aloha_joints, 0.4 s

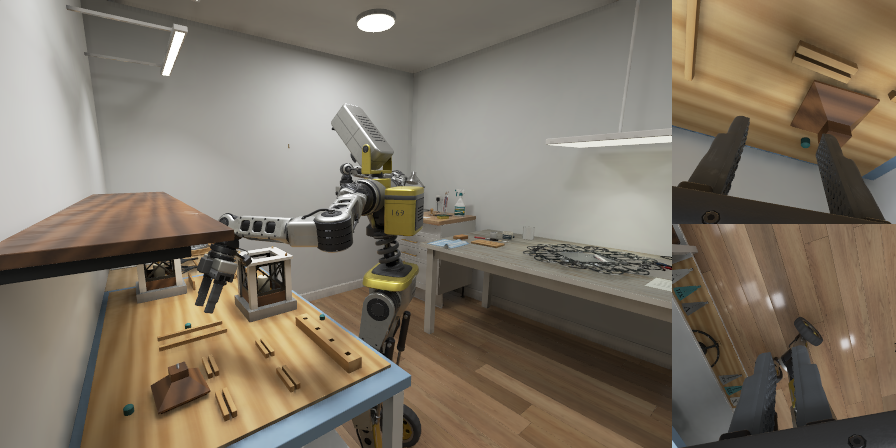R joints 134 81 -115 121 -75 102 -106, 330 -349 291, 0 0 -100, -56 -83 0, 14. L joints 113 112 -115 108 -123 82 70, 280 618 158, 12 41 -91, -94 34 3, 53. Torso joints 483. Base. Camera -348 1115 486, 45 -88 -17, -89 -45 -1
[1.974, 1.948, -2.006, 1.890, -2.147, 1.432, 1.224, 0.48, 2.336, 1.420, -2.016, 2.109, -1.313, 1.780, -1.854, 0.13, 0.483, 0.000, 0.000, 0.000]

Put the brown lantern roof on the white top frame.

[1.970, 2.045, -1.995, 1.605, -2.048, 1.221, 0.841, 0.51, 2.334, 1.421, -2.017, 2.110, -1.316, 1.778, -1.855, 0.13, 0.484, 0.000, 0.000, 0.000]
